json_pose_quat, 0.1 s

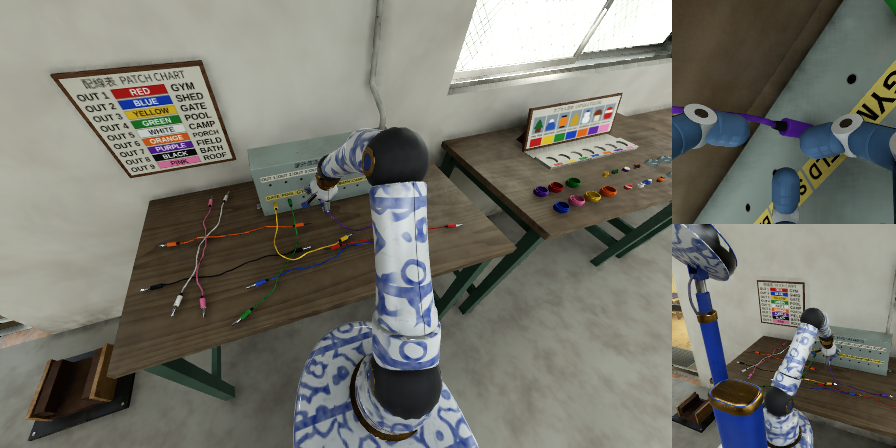R 680 -14 84, 52 3 -86, 85 6 52, 32, tips 0 -31 136, 17 10 133, -17 11 134. Base. Camera 15 129 704, 63 -19 -75, -29 -96 0
{"arm": {"position": [0.680, -0.014, 0.084], "rotation": [0.186, 0.657, 0.704, 0.193], "gripper": 0.032, "thumb": [0.000, -0.031, 0.136], "index": [0.017, 0.010, 0.133], "middle": [-0.017, 0.011, 0.134]}, "base": [0.000, 0.000, 0.000]}

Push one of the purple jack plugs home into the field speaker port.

{"arm": {"position": [0.656, -0.015, 0.091], "rotation": [0.132, 0.585, 0.779, 0.180], "gripper": 0.024, "thumb": [0.000, -0.021, 0.133], "index": [0.016, 0.009, 0.133], "middle": [-0.016, 0.009, 0.133]}}
